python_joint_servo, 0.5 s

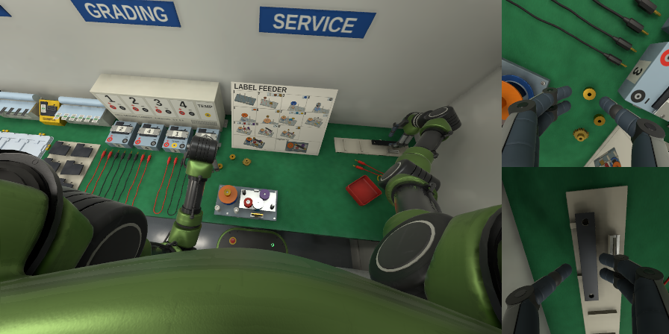R joints 39 45 45 28 -61 133, 646 -620 46, 0 0 -100, -100 -2 0, 37, tips 0 -27 145, 12 27 146, -12 27 146. L joints -10 -11 132 -20 -85 -153, 423 199 85, 0 0 -100, 93 37 0, 38, tips 0 28 145, 12 -27 147, -12 -27 147. Torso joints 602. Base. Camera 94 4 785, 42 4 -91, 10 -100 0
right.servo_j([0.682, 0.789, 0.791, 0.496, -1.064, 2.314])
right.gripper.move(0.037)
right.move_thumb(0.000, -0.027, 0.145)
right.move_index(0.012, 0.027, 0.146)
right.move_middle(-0.012, 0.027, 0.146)
left.servo_j([-0.168, -0.196, 2.297, -0.342, -1.482, -2.673])
left.gripper.move(0.038)
left.move_thumb(0.000, 0.028, 0.145)
left.move_index(0.012, -0.027, 0.147)
left.move_middle(-0.012, -0.027, 0.147)
torso.move(0.602)
base.move(0.000, 0.000, 0.000)

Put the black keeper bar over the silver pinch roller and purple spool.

right.servo_j([0.679, 0.760, 0.801, 0.495, -1.042, 2.305])
right.gripper.move(0.038)
right.move_thumb(0.000, -0.028, 0.146)
right.move_index(0.012, 0.026, 0.146)
right.move_middle(-0.012, 0.027, 0.147)
